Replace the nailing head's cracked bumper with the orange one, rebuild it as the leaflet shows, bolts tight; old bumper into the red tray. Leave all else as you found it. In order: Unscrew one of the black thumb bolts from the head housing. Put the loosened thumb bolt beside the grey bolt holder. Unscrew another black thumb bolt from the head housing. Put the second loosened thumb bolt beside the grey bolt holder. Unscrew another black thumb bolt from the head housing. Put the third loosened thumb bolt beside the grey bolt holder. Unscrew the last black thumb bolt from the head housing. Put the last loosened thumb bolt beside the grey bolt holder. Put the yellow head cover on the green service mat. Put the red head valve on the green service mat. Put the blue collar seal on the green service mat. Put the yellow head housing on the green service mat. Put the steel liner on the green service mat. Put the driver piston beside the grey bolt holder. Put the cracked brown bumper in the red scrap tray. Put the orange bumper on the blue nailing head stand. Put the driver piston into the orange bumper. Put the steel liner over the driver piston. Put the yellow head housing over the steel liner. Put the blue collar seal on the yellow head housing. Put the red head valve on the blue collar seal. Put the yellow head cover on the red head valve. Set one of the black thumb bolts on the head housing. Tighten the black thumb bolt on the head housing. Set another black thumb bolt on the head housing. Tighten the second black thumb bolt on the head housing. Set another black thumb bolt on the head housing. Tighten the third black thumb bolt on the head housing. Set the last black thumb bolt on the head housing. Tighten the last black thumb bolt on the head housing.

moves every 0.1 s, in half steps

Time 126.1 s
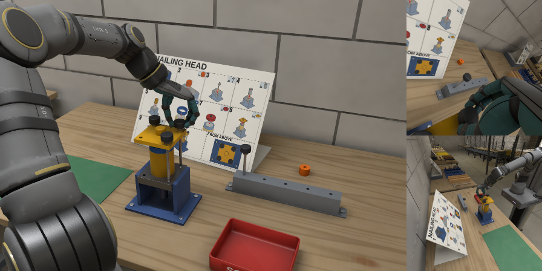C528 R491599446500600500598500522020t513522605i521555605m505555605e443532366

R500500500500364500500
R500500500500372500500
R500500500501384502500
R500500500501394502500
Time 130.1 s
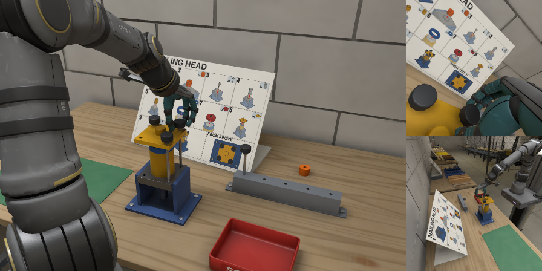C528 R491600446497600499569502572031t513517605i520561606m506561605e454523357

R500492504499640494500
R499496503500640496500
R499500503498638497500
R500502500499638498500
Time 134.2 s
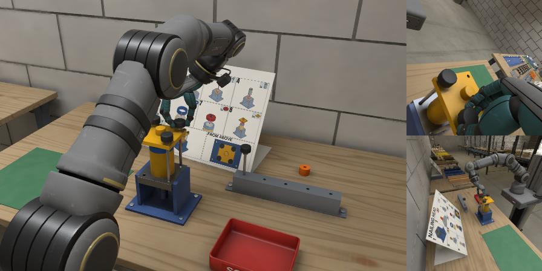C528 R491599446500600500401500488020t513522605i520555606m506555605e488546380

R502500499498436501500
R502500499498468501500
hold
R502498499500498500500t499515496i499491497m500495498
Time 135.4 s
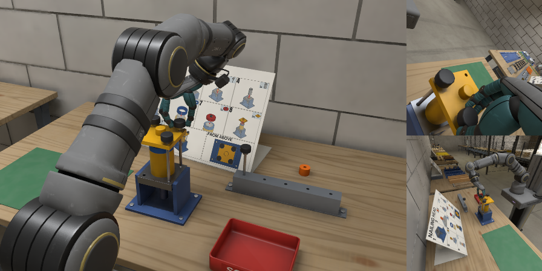C528 R491599446500600500401500512026t512519605i520557606m506558605e486540376

R503498498500640500500t501497499i500505499
R503498498500640500500t500499499i500503499
R501498497502640499500
R501498497502636499500t500501500
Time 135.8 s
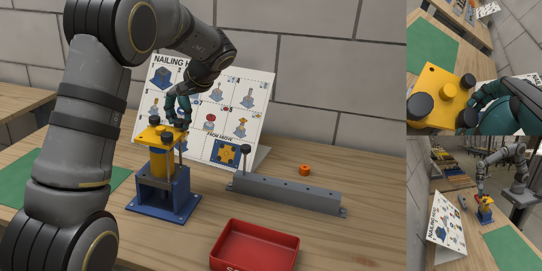C528 R491599446500600499443500582032t513517604i520562605m506561605e478525360

R501498497501624497500
R502498499499610498500
R501498502502600499500e445490480
R500498504502596499500
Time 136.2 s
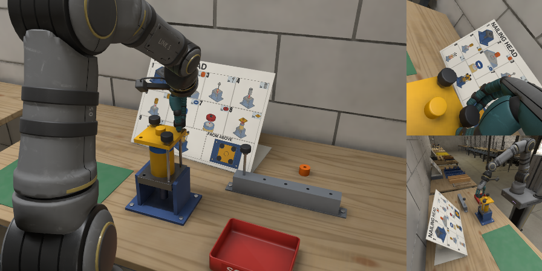C528 R491599445500600499509501600031t513517604i520562605m506561605e469521352

R499498503502592499500
R500498504501596497500
R502496503501610497500
R502496503500626496500
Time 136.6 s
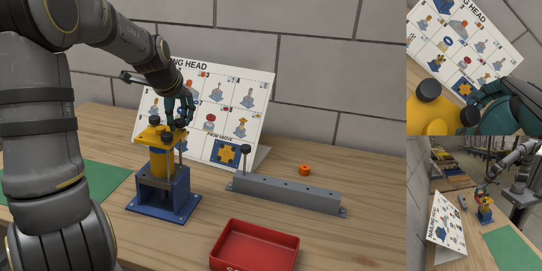C528 R491600446498600499562502578031t513517604i520562605m506561605e457522354

R504494502500636496500
R502494503500638496500
R501496502500640496500
R501498502498640497500
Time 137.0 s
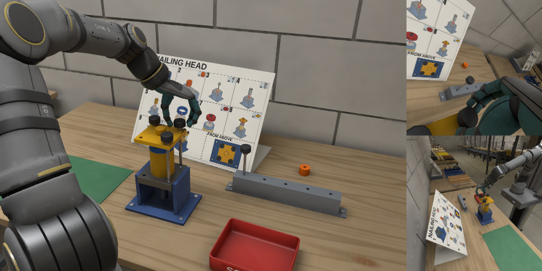C528 R491599446499600501600501509031t513517604i520562605m506561605e443534368

R500500500496640498500i500499500
R498502501497634499500
R499502498497618499500
R499502498498594501500
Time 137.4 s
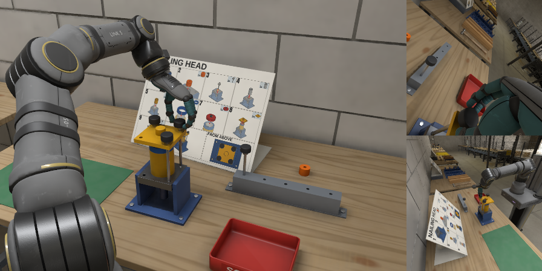C528 R491599446500600501576500434031t513517604i520561605m506561605e449551385

R501500497497558502500
hold
hold
hold
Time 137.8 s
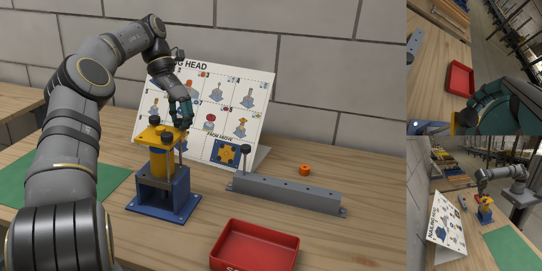C528 R491599446500600500557500418031t513517604i520561605m506561605e457557390

R501500497500500500500
hold
hold
hold
Rt500503500i500497500m500497500
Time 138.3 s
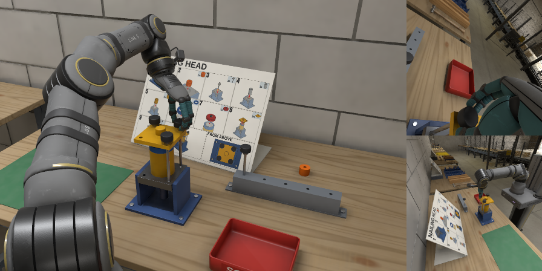C528 R491599446500600500557500417031t513517604i520561605m506561605e456557390

R503498501500498500500t500504500i500496500m500495500
R503498501500492500500t500504500i500496500
R502500499500484500500t500504500i500496500m500495500
R500500500500462500500t500499500i500495500m499500500
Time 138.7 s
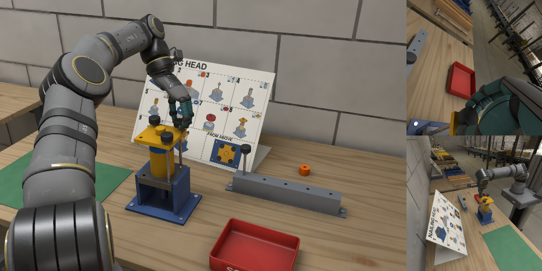C528 R491599446500600500561500421023t513521604i520556605m506556605e455556389

R502500499500436500500t500502500i500499500m500499500
R500498500500402500500t500510498i499496499m500496499
R500498500500376500500t501517496i499493498m500492497
R502498499500360500500t501518494i499491497m500491496
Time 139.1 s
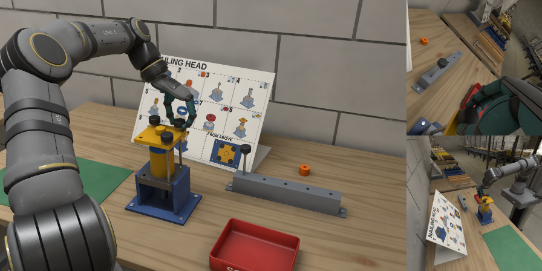C528 R491599446500600500595500467021t513523604i520556605m505556605e444545380

R502498499500354500500t501518495i499489497m499489496
R502498499500352500500
R502498499502354499500
R501500497502362499500t501519494i498491497
